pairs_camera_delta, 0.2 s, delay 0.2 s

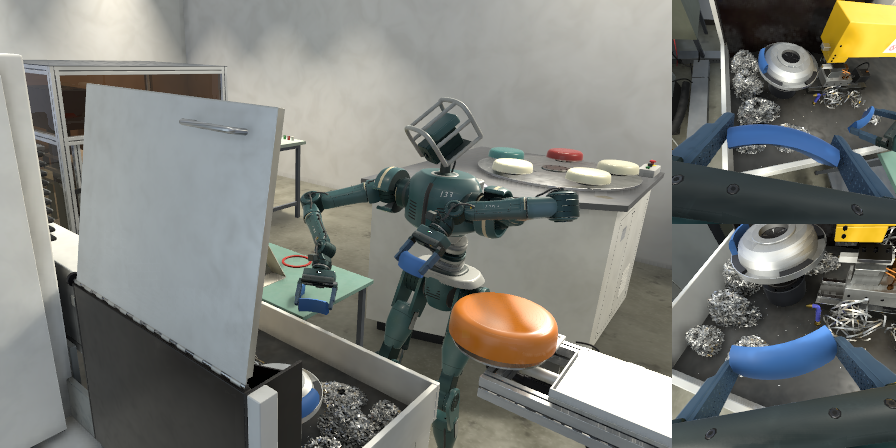R -75 268 1721, -18 85 -50, -98 -10 18, 107. L 221 116 1515, -67 73 -15, -50 -29 82, 107. Base. Camera 1747, 3 -95 -32

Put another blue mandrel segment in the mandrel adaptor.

R: position x=+0 y=-1 z=+0 rotation rx=-0.1 ry=+0.0 rz=+0.1 grip=-10 | L: position x=+1 y=-1 z=+1 rotation rx=-0.1 ry=+0.0 rz=+0.1 grip=-10 | base forward=+73 left=+4 turn_left=+0.1
